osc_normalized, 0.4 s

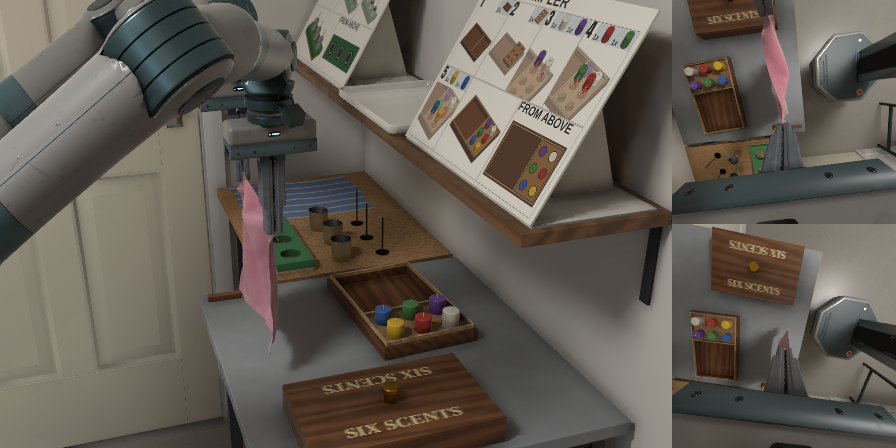R 562 -19 272, 0 3 -100, -100 -4 0, 2. L 554 185 288, 0 -4 -100, -100 -3 0, 2. Base. Camera 324 -1124 751, 27 88 -39, 95 -30 -1

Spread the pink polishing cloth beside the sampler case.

[-0.363, -0.023, -0.114, -0.005, 0.077, -0.012, 0.95, -0.360, -0.002, -0.114, -0.008, 0.085, -0.001, 1.00, 0.000, 0.000, 0.000]
